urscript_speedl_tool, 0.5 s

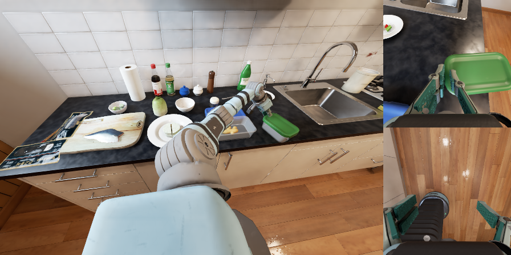R 557 445 -216, 0 100 0, 14 0 -99, 120. L 435 457 571, 66 74 16, 31 -7 -95, 11. Camera 547, 0 71 71, 100 0 0

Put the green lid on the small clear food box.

speedl(in_tool([0.000, 0.000, 0.000, 0.00, 0.00, 0.00]), a=5) # right
rq_move(0) # right
speedl(in_tool([0.000, -0.002, 0.012, -0.01, -0.20, -0.03]), a=5) # left
rq_move(255) # left
